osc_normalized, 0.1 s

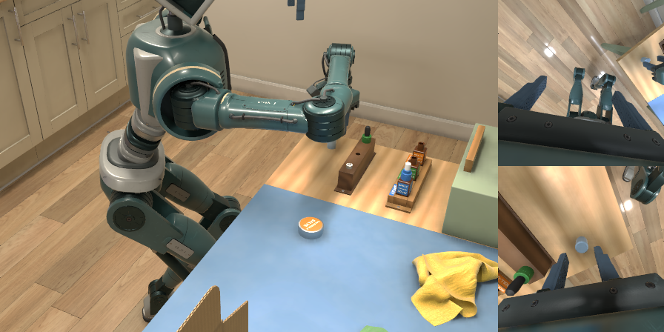R 435 -98 860, 0 0 -100, -63 78 0, 44. L 377 177 1100, 0 0 -100, 0 -100 0, 110. Base. Camera -10 -1495 1687, 12 83 -55, 99 -15 0

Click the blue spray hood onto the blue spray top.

[-0.010, -0.001, -0.042, 0.000, 0.000, 0.000, 0.20, 0.000, 0.000, 0.000, 0.000, 0.000, 0.000, -1.00, 0.000, 0.000, 0.000]
